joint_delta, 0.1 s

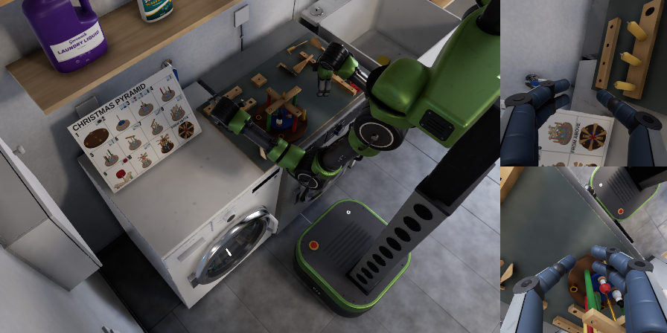R joints -28 5 118 -35 -105 -127, 459 -79 998, -6 3 -100, -77 64 6, 21, tips 0 -19 145, 12 19 147, -12 19 147. L joints 16 14 96 23 -99 -21, 667 271 996, 81 -32 -49, -55 -11 -83, 36, tips 0 26 145, 12 -27 146, -12 -26 146. Torso joints 699. Base. Camera -123 863 2198, 37 -36 -86, -68 -73 1

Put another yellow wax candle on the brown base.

R544482528512512461500t500500500i500500499m500500500 L501530472439490292502t500503501i500499500m500499500 B500500500
